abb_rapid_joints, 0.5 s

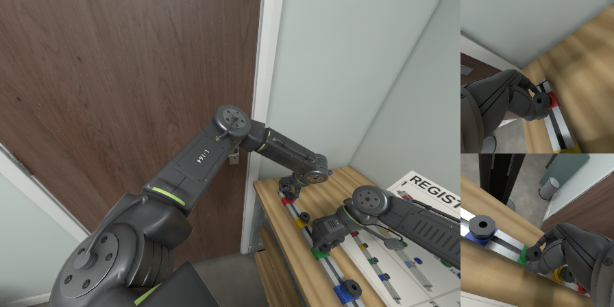R joints 90 14 -103 79 119 -71 -81, 470 22 56, 14 -12 -98, -74 64 -19, 18, tips 13 18 105, 13 60 106, 6 36 62, -8 34 55, -18 33 50. L joints 105 25 -127 84 85 -76 128, 580 190 56, -6 -18 -98, -35 -92 19, 18, tips 13 -18 105, 13 -61 106, 5 -37 62, -8 -34 55, -18 -33 50. Torso joints 680. Base. Camera 117 64 548, 57 59 -57, 71 -70 0
T_ROB_R: MoveAbsJ [89.8,13.7,-103.0,78.8,118.9,-71.5,-81.5], vmax, fine, tool0;
T_ROB_R: g_MoveTo 18.2;
T_ROB_R: Set_thumb [12.7,17.6,104.6];
T_ROB_R: Set_index [12.9,60.4,105.7];
T_ROB_R: Set_middle [5.6,36.4,62.1];
T_ROB_R: Set_ring [-7.9,33.7,55.2];
T_ROB_R: Set_little [-18.0,33.0,49.8];
T_ROB_L: MoveAbsJ [105.2,25.0,-127.3,84.3,85.4,-76.1,127.7], vmax, fine, tool0;
T_ROB_L: g_MoveTo 18.5;
T_ROB_L: Set_thumb [12.8,-17.6,104.7];
T_ROB_L: Set_index [12.8,-60.7,105.6];
T_ROB_L: Set_middle [5.1,-36.7,61.7];
T_ROB_L: Set_ring [-8.1,-33.8,55.2];
T_ROB_L: Set_little [-18.0,-33.0,49.5];
Set_torso [680.0];
Set_base [0.0,0.0,0.0];

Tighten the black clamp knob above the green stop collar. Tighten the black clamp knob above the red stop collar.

T_ROB_R: MoveAbsJ [94.9,18.6,-109.6,89.3,112.8,-51.4,-41.3], vmax, fine, tool0;
T_ROB_R: g_MoveTo 0.6;
T_ROB_R: Set_thumb [16.3,52.5,91.1];
T_ROB_R: Set_index [18.4,27.0,91.1];
T_ROB_R: Set_middle [5.6,36.5,56.9];
T_ROB_R: Set_ring [-7.9,33.7,51.0];
T_ROB_R: Set_little [-17.5,33.0,46.2];
T_ROB_L: MoveAbsJ [106.7,32.4,-127.7,92.6,75.0,-61.8,98.0], vmax, fine, tool0;
T_ROB_L: g_MoveTo 0.7;
T_ROB_L: Set_thumb [15.9,-51.8,91.0];
T_ROB_L: Set_index [17.6,-26.5,90.2];
T_ROB_L: Set_middle [5.1,-36.7,56.5];
T_ROB_L: Set_ring [-8.0,-33.8,51.0];
T_ROB_L: Set_little [-16.9,-33.0,46.0];
Set_base [0.1,0.0,0.0];
